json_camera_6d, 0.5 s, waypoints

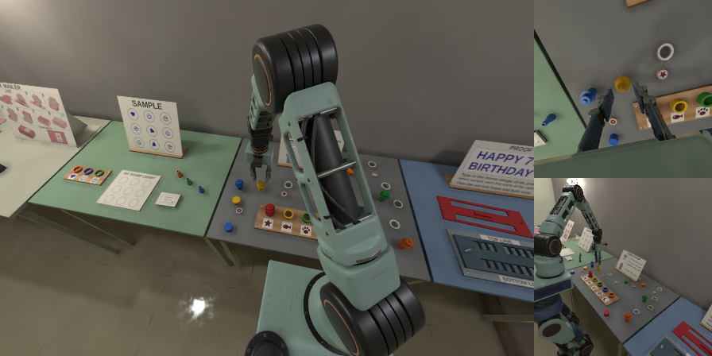R -27 -3 828, 0 58 81, 98 15 -11, 44. Base. Camera 772, 0 -58 -81
{"arm": {"position": [-0.027, -0.003, 0.828], "rotation": [0.187, -0.797, 0.574, 0.982, 0.155, -0.106], "gripper": 0.044}, "base": [0.000, 0.000, 0.000]}

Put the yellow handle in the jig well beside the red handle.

{"arm": {"position": [-0.028, 0.013, 0.852], "rotation": [0.187, -0.800, 0.570, 0.982, 0.155, -0.105], "gripper": 0.044}, "base": [0.000, 0.000, 0.000]}
